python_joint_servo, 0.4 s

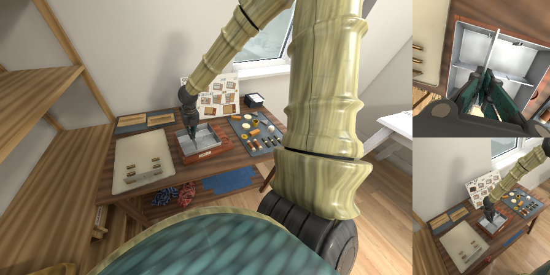R joints 147 27 12 122 -51 -38 50, 615 -267 127, 0 1 -100, -18 -98 -1, 2. Torso joints 581. Head -33 46. Camera 118 -44 651, 59 -38 -72, -54 -84 0
arm.servo_j([2.565, 0.471, 0.207, 2.138, -0.882, -0.657, 0.865])
arm.gripper.move(0.002)
torso.move(0.581)
head.move(-0.570, 0.798)

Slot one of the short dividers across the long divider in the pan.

arm.servo_j([2.549, 0.478, 0.211, 2.139, -0.908, -0.651, 0.850])
arm.gripper.move(0.000)
head.move(-0.568, 0.798)
